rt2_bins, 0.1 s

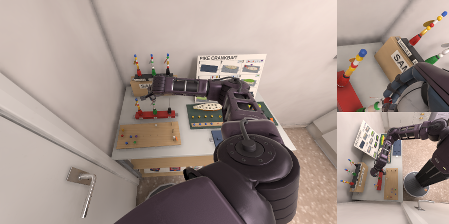R 534 -228 158, 0 0 -100, 99 -17 0, 6, tips 12 29 104, 20 47 105, 5 48 105, -9 35 51, -18 34 46. Base. Head -34 54. Camera 112 -44 669, 49 -33 -81, -56 -83 0

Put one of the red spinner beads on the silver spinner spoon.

0 128 128 128 128 128 128 255 128 128 128 128 128 128 128 128 128 128 128 128 128 128 128 128 128 128 128 128
